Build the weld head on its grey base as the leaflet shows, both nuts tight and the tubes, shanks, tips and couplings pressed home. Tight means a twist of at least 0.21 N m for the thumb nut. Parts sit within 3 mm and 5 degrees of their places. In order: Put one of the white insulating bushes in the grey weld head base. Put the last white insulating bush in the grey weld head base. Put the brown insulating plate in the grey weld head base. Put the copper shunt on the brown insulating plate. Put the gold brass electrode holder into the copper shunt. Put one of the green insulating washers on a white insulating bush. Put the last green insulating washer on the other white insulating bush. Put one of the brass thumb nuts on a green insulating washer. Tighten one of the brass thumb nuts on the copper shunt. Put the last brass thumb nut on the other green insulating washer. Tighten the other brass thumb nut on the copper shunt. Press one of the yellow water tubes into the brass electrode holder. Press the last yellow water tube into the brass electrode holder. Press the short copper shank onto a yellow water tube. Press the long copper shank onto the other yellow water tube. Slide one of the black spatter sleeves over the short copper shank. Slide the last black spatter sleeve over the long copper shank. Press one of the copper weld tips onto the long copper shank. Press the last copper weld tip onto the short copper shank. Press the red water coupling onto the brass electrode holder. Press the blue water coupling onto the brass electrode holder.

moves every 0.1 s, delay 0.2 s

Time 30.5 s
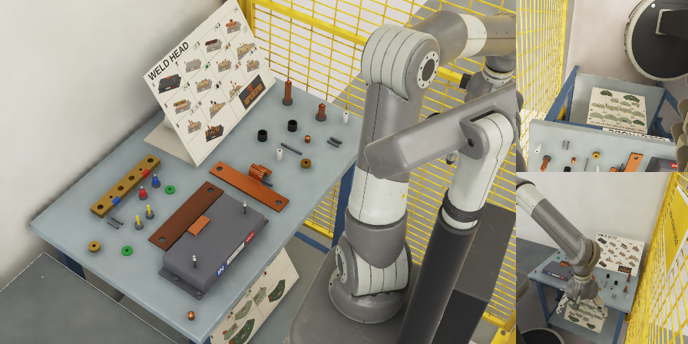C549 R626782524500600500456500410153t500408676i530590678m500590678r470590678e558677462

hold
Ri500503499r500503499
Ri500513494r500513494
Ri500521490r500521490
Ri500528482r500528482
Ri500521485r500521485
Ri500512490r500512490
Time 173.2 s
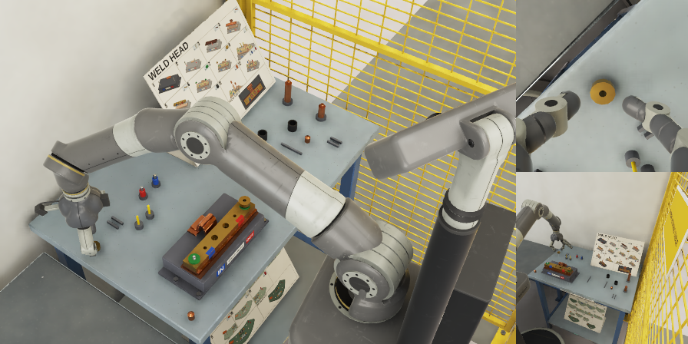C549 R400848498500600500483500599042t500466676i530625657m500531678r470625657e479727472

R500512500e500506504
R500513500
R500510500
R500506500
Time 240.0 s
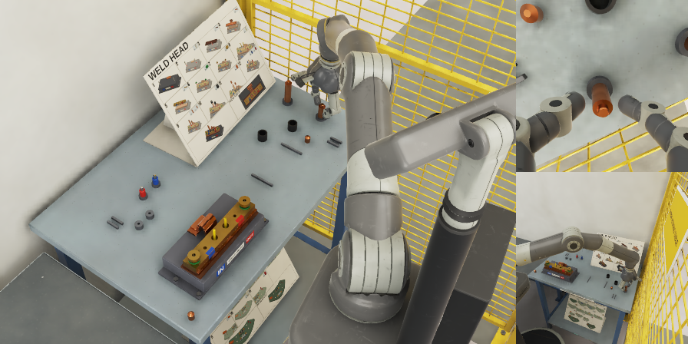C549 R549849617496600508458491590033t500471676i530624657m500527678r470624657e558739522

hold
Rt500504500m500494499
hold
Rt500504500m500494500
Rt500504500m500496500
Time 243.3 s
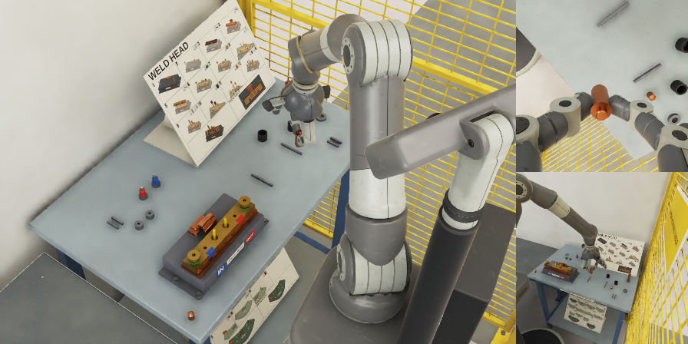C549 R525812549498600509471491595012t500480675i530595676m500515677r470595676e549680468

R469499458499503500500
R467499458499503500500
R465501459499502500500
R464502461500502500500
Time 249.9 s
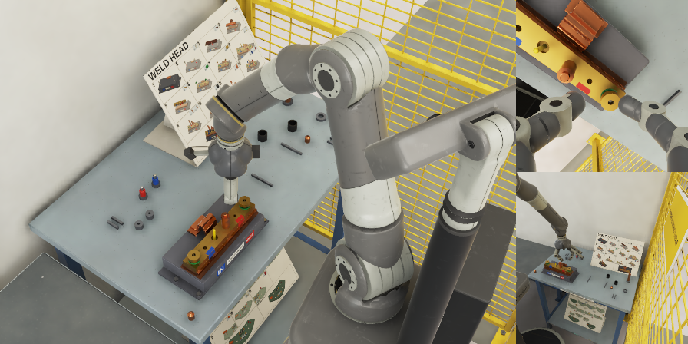C549 R488816518497600506504494600033t500471675i530623659m500527678r470623658e538679461

R516496549501518502500e503508522
R516498550502518502500
R515499550502518502500
R515499550502518502500
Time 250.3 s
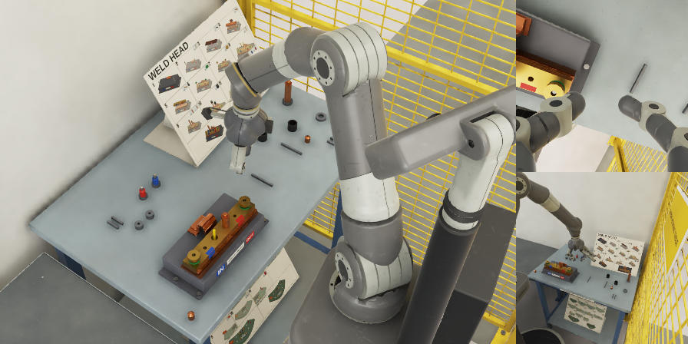C549 R495815541495600508532494594033t500471675i530622659m500527678r470624657e539683471

R516500549502518502500
R516501549502519502500
R516501549503519502500
R515502549503518502500
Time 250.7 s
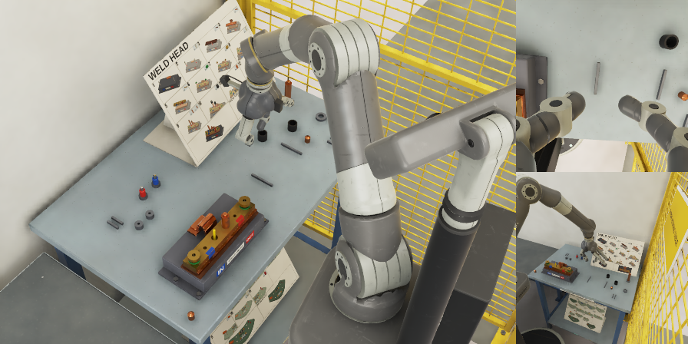C549 R502815563495599511558494581033t500471675i530622659m500527678r470624657e537689481

R515502549503518502500
R515503549503518502500e499521525
R515504549503518502500e499523525
R516505549504518501500e496526525
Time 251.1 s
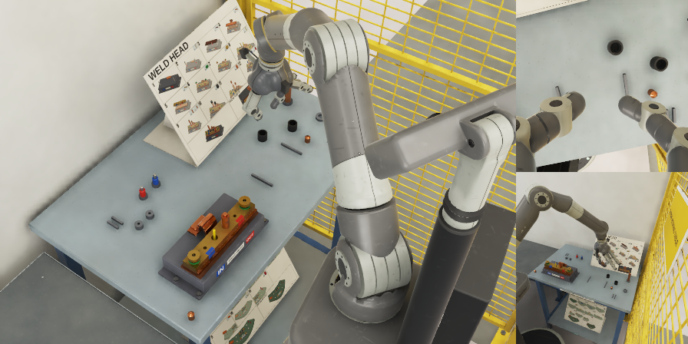C549 R509816585496599515579494561033t500471675i530622659m500527678r470624657e536698493

R515506549504518501500e495528525
R514507549503518501500e494533526
R515509548503518501500e495537527
R514511547504517500500e497541526
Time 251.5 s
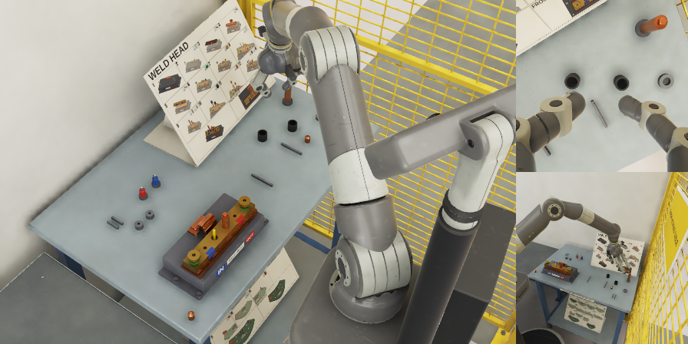C549 R516818608499598519593494536033t500471675i530622659m500527678r470624657e534712505

R513512545504516500500
R512515540503514500500
R509518533503512500500
R506517520503507500500
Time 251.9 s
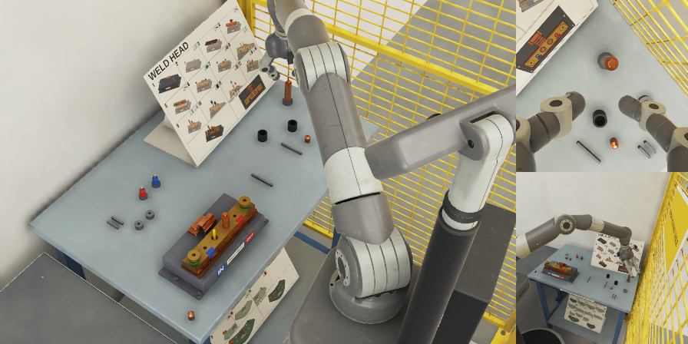C549 R523824627505597522599493511033t500471675i530622659m500527678r470624657e534733517

R502514508502503500500
R500508502
hold
hold
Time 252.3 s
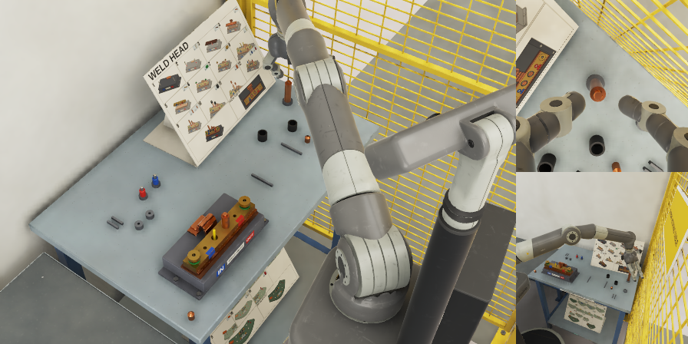C549 R524830633506597523600493504033t500471675i530622659m500527678r470624657e534744521

hold
R499503500
R499508500
R500513500
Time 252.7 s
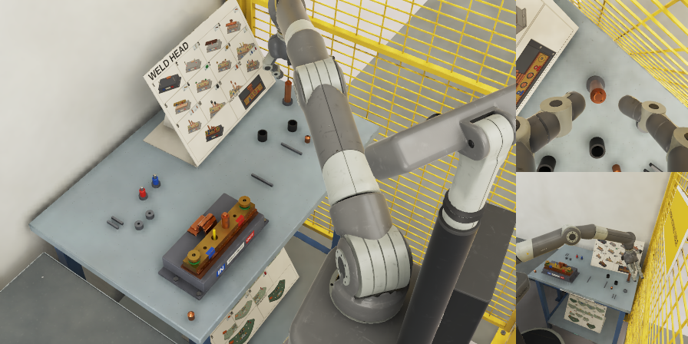C549 R524831633506597524600493504033t500471675i530622659m500527678r470624657e534744521

R500515499
R500516500
R500516500
R500517500
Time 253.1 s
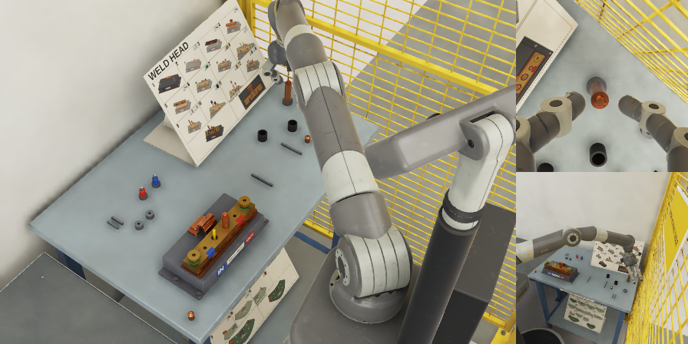C549 R524837633506597524600493504033t500471675i530622659m500527678r470624657e534747521

R500516500
R500511500
R500506500
hold
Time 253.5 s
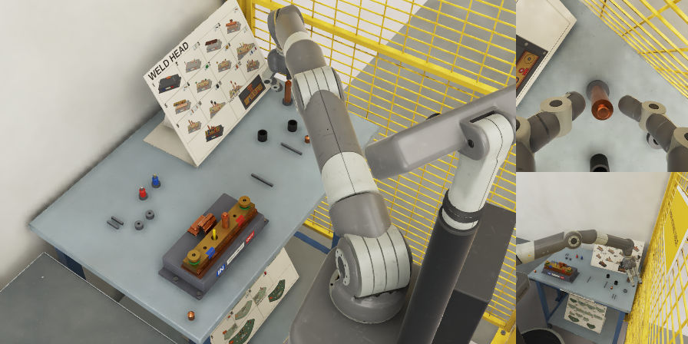C549 R524844633506597524600493504033t500471675i530622659m500527678r470624657e533750522

hold
hold
Rt500504500i500503497m500495500
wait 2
Rt500504500i500503497m500495500
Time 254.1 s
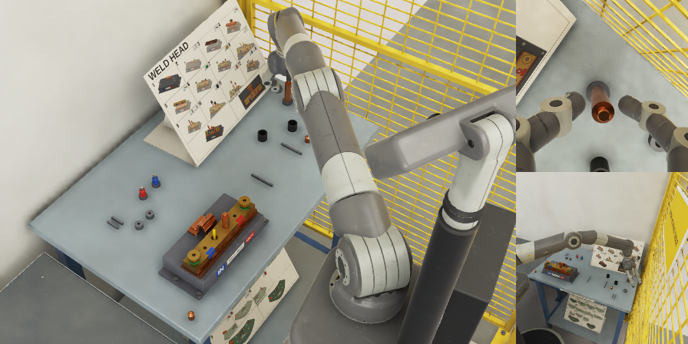C549 R524844633506597524600493504030t500472675i530622660m500525678r470624657e533751522

Rt500504500m500495500
Rt500504500m500495500
Rt500504500m500495500
Rt500501500m500495500
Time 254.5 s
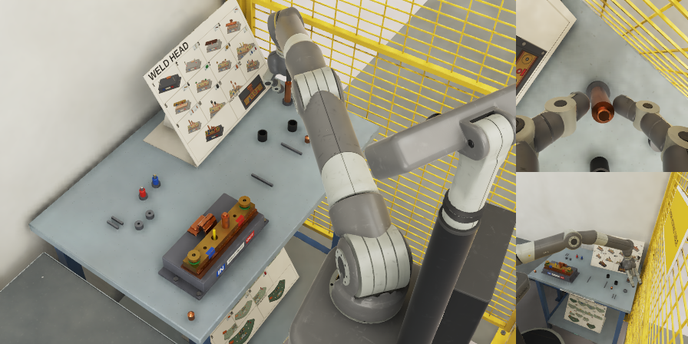C549 R524844633506597524600493504019t500477675i530621660m500519678r470624657e533751522

Rt500504499i500503497m500493497r500499501
Rt500512495i500500499m500480491r500494505
Rt500521491i500497503m500469483r500493506
Rt500523490i500494505m500468483r500492506
R500495500i500494505m500468483r500492506
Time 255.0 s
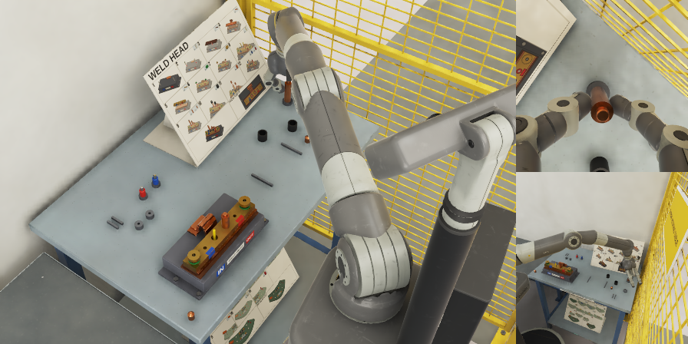C549 R524844633506597524600493504014t500478675i530618662m500516677r470622660e533751522

R500488500i500493505r500492506
R499478497500499500500i500494504r500492505
R498469493500497500500i500496503r500492505
R495463485500495500500i500495503r500492505
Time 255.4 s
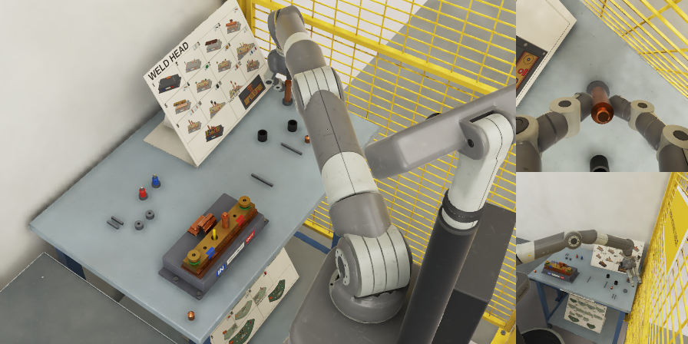C549 R524841633506597524600493504013t500480675i530611668m500515677r470612667e533747521

R492462474500491500500r500492505
R490463465500488500500i500498501r500492505
R488467459499485500500i500497501r500493503
R485472455499484500500i500497502
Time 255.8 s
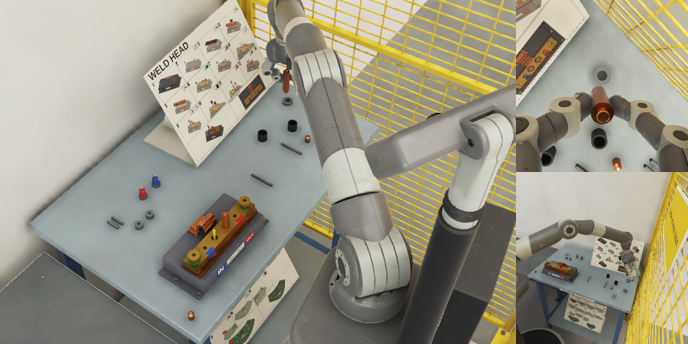C549 R521826624503597525599493515013t500480675i530605672m500515677r470603673e533724512

R485477454499483500500e509455469
R484480452499482500500i500495502r500497501e512460469
R485482452499482500500i500499501e511465469
R484485451499482499500e510469470
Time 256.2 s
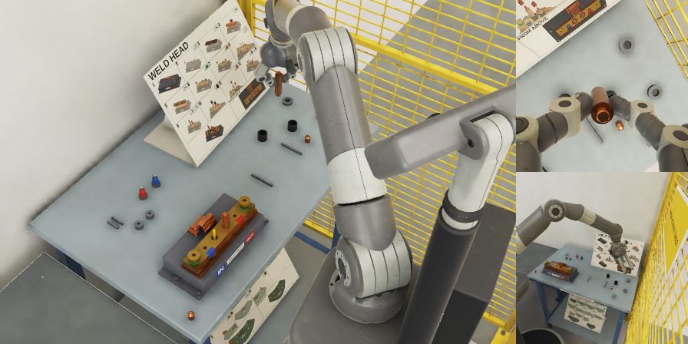C549 R514814604497597526591493540013t500480675i530603673m500515677r470597675e536702497

R484487450498482499500i500498501e511473470
R484489450498481500500i500503498
R484491450499481501500
R484492450499481500500i500501499
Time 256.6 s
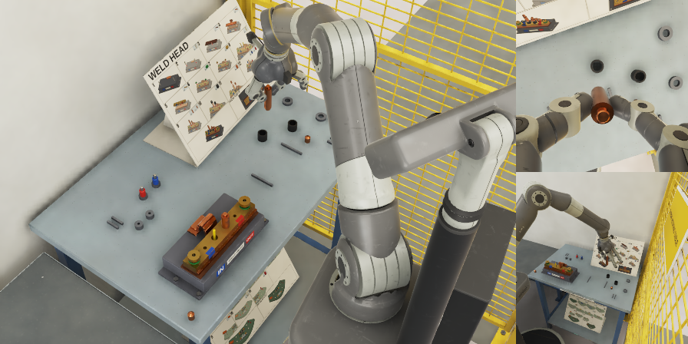C549 R507807582490597524576492564013t500480675i530600675m500515677r470595676e541689483

R483493450499481500500i500499500
R483495450498481500500
R484496450498481500500i500497501
R484497450499481500500i500496502
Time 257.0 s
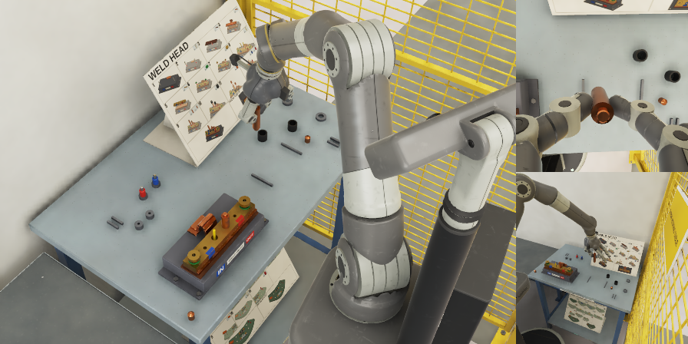C549 R499804559484597520554492584013t500480675i530602673m500515677r470595676e544681469

R483499450499481500500
R483500450499481500500i500496502
R483501450499481500500
R483502450498481500500
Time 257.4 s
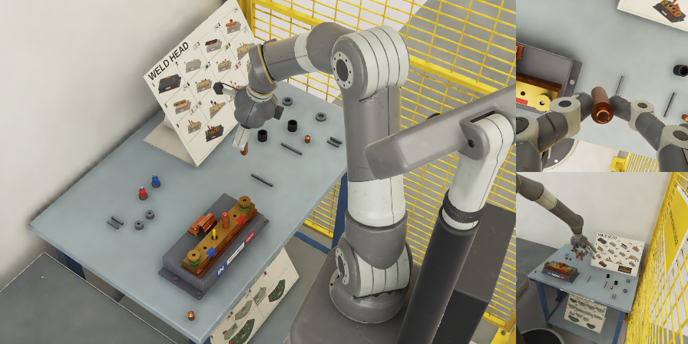C549 R492804536479597514527492596013t500480675i530598675m500515677r470595676e546676457

R483504450498481500500
R483506450499482500500i500498500
R483508450499482500500
R484511454499483500500
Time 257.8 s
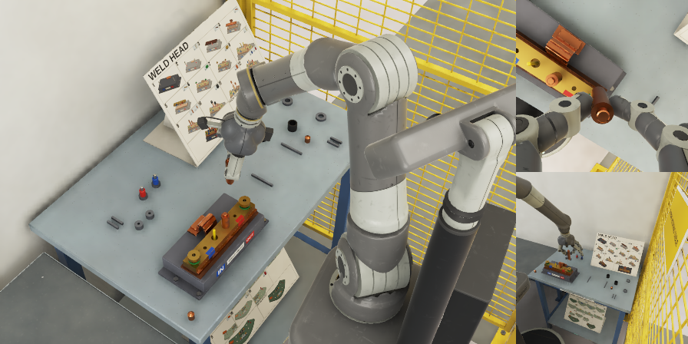C549 R484805514476597507498492600013t500480675i530596676m500515677r470595676e547674448

R487514463499485500500
R491515474499490501500
R496516487499495501500
R499513496
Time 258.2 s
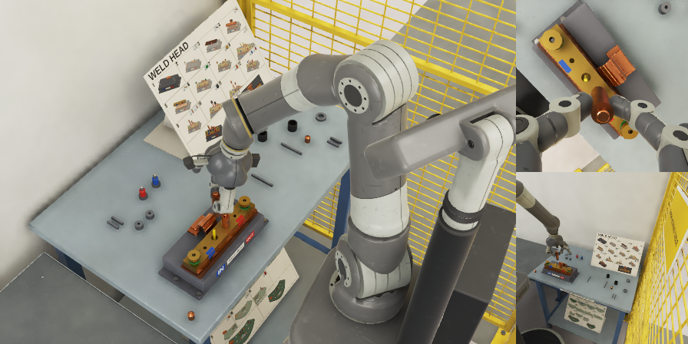C549 R477811495476597501473492596013t500480675i530594676m500515677r470595676e545674447

hold
R500500501
hold
hold
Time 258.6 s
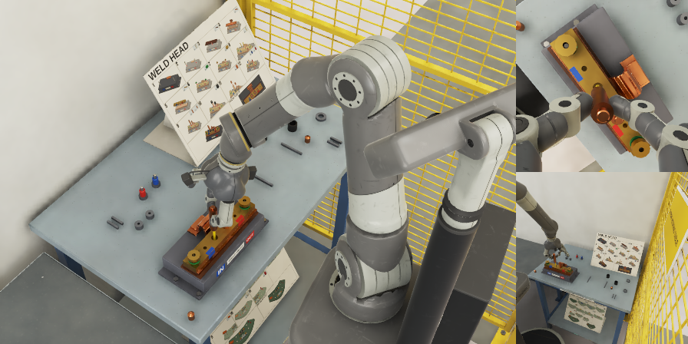C549 R477815493475597500471493595013t500480675i530594676m500515677r470595676e544675450

hold
R500500501500501499500
R499500501
R499501501
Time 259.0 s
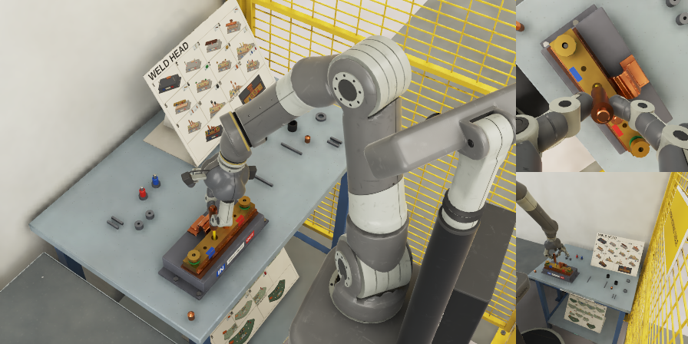C549 R477815493475597500471493596013t500480675i530594676m500515677r470595676e544675450

R500501500e502501505
R501503499
R501504500
R500505500
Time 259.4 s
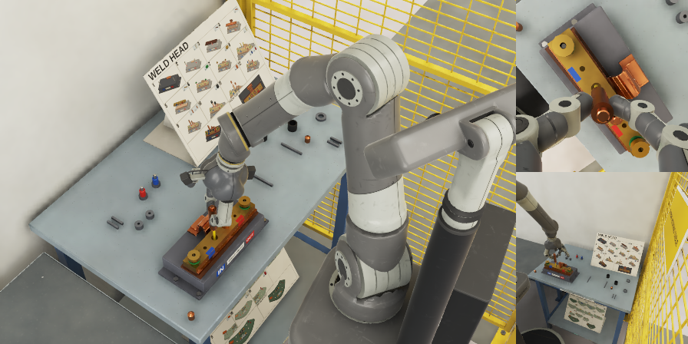C549 R476816493476597500472493596013t500480675i530594676m500515677r470595676e544675452

R500505500
R500505500
R500504500
R500504499
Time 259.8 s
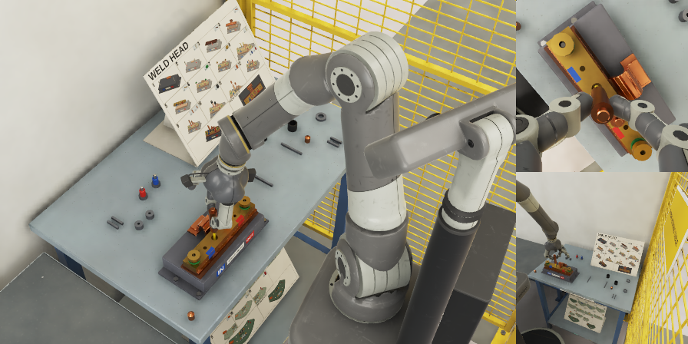C549 R477818493476597500472493596013t500480675i530594676m500515677r470595676e543676454

R500505500
R500505500
R500505500
R500504500
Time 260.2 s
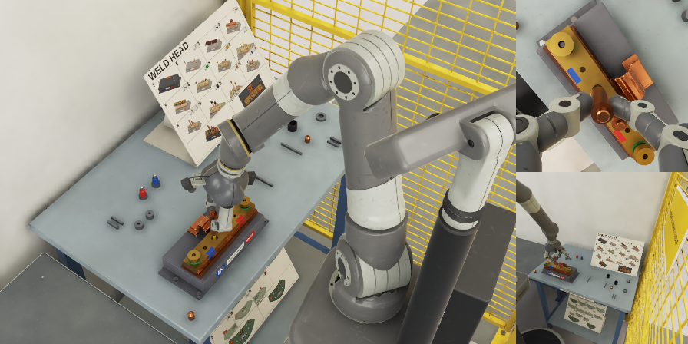C549 R476821493476597500472493596013t500480675i530594676m500515677r470595676e542677456

R500504500
R501505500
R501505500
R500504500
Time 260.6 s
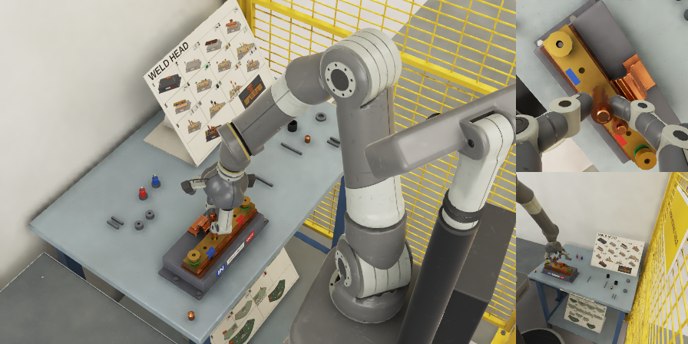C549 R476823493476597500472493596013t500480675i530594676m500515677r470595676e541677459

R500505500
R500505500
R500505500
R500505500
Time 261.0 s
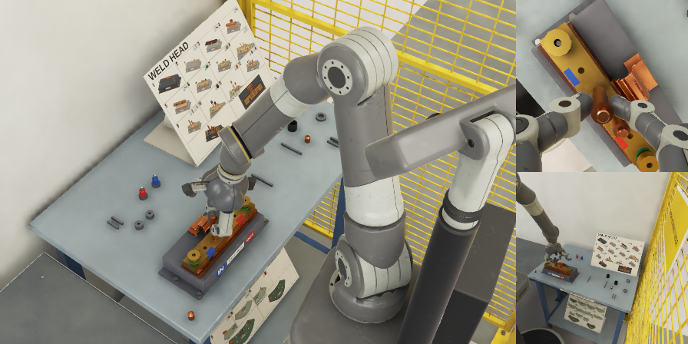C549 R477826493476597500472493596013t500480675i530594676m500515677r470595676e540678461

R500505500
R500507500
R500508500
R500508500
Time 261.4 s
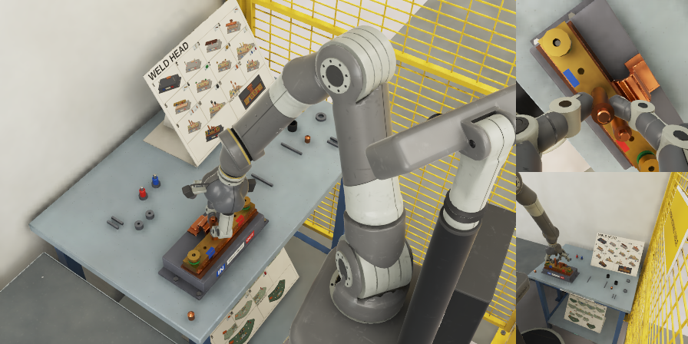C549 R476827493476597500472493596012t500480674i530594676m500516677r470595676e540679462

R500506500
R500504500
R500501500
R500499500
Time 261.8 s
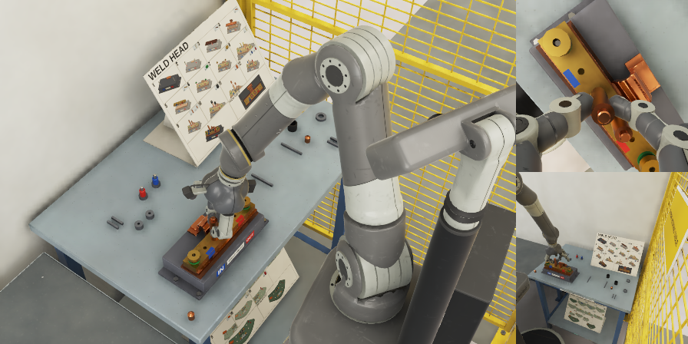C549 R476827493476597500472493596012t500480674i530594676m500516677r470595676e540679462

R500498500
R500497500
hold
hold
R500499500t500514494m500478490
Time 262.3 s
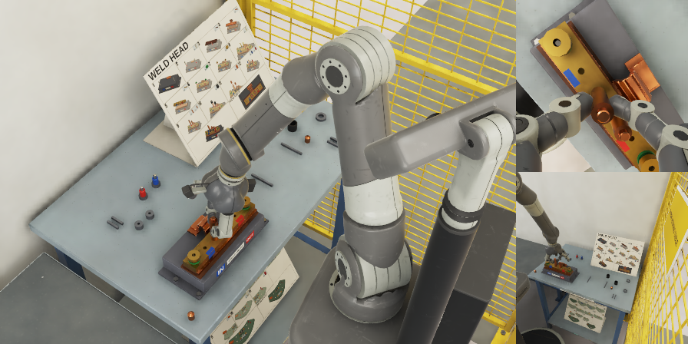C549 R476826493476597500472493596013t500479675i530594676m500516677r470595676e540678461

Rt500503499m500494498
Rt500499500m500501500
Rt500498500m500502500
R500498500t500497500m500503500
R500497500t500495500i500504498m500506500r500504498
R500492500t500488500i500517491m500513500r500515492
R501486500t500490500i500520489m500511500r500517491
R501476499t500493500i500517490r500520488
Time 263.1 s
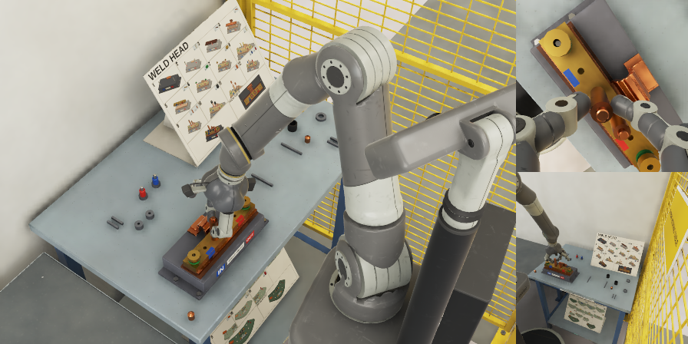C549 R476825493476597500472493596023t500475675i530596675m500521678r470596675e541678459

R501468502i500515489r500517488
R507470518500500499500i500511492r500513490
R514477534499500497500i500509493
R519486544499500497500
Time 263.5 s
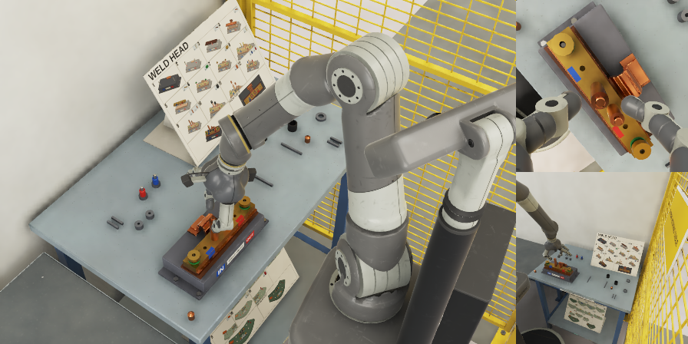C549 R477813495476597500472493596040t500467675i530618662m500530678r470619662e545674449

R520492547500500497500
R521496547501500497500i500502498r500501499
R521498548501500497500
R521499549501500497500
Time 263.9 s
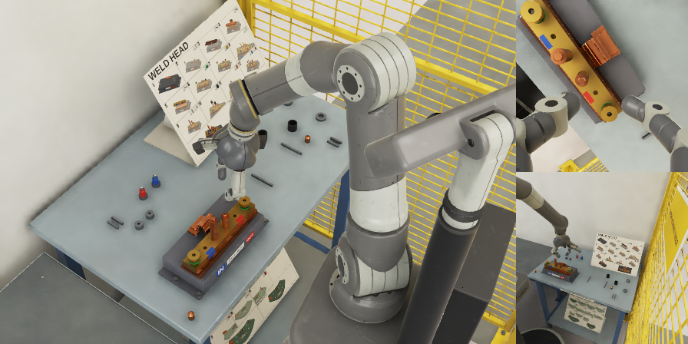C549 R486807514480598500472494596041t500467675i530622659m500530678r470624658e547676456

R521500548501500497500
R521502547501500497500e503511528
R521504547502500497500e504513529
R521506547502500497500
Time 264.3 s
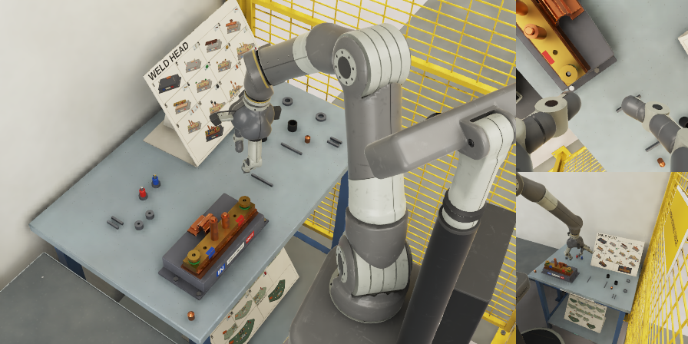C549 R495807535484599500471495596041t500467675i530623659m500530678r470624657e547681469

R520507547501501497500
R519508547501500497500
R520510547502500497500
R521513546502500497500
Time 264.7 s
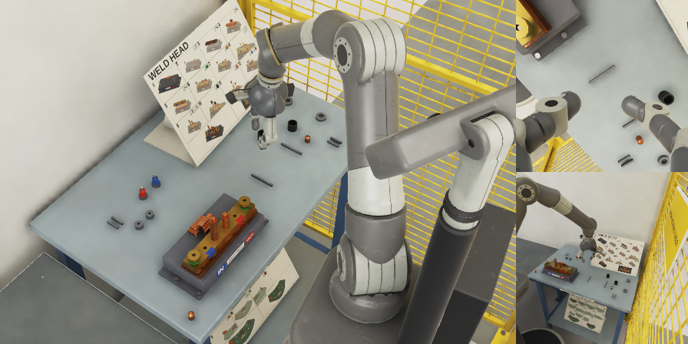C549 R505810557488599501471495596041t500467675i530623659m500530678r470624657e548688483

R520515545502500497500
R519517545502500497500
R519519544502500498500
R519523542502500498500e504532530
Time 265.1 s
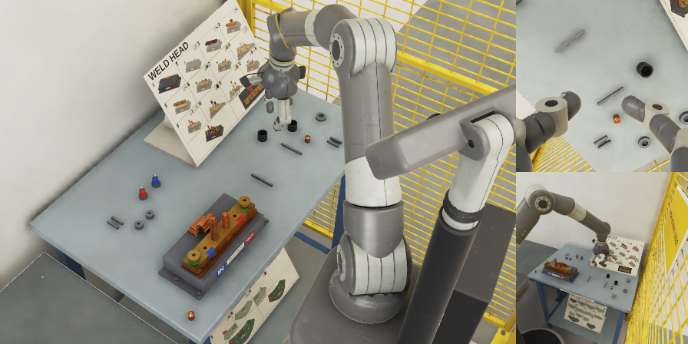C549 R514816577493600502470496595041t500467675i530623659m500530678r470624657e548699497

R518527540502500498500
R516532537501500498500
R513535532501500498500
R509536523502500498500
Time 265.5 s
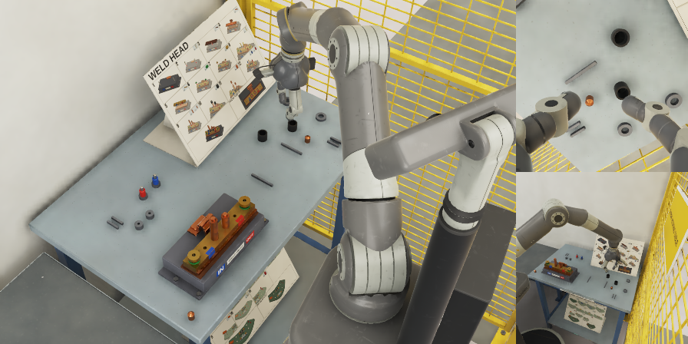C549 R523827596496600503470496595041t500467675i530623659m500530678r470624657e549716510

R505533514
R502525507
R500517502
R500508500
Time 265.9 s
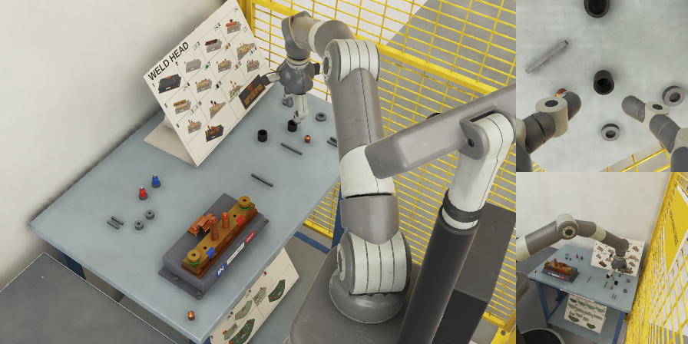C549 R527842605499600504470496595041t500467675i530623659m500530678r470624657e548729517

hold
R499500500
hold
hold
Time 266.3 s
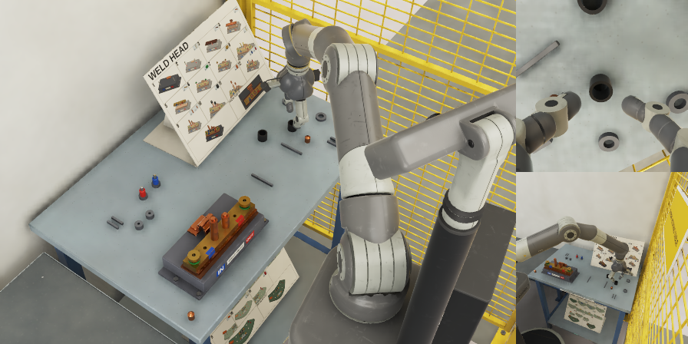C549 R527846606499600505470495595041t500467675i530623659m500530678r470624657e548729518

R500504499
R500508499
R500514499
R500518499
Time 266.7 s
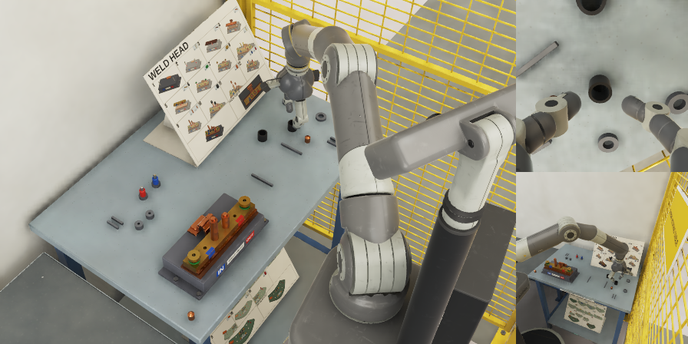C549 R527847605498600505470495595041t500467675i530623659m500530678r470624657e548730518

R500514500
R500507500
R500502500
hold
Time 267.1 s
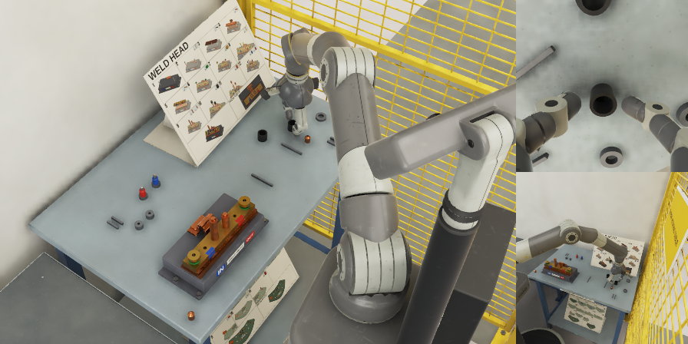C549 R527853605499600504470495595041t500467675i530623659m500530678r470624657e547734520

hold
Rt500504501i500502498m500496501
hold
hold
Rt500505500m500494500
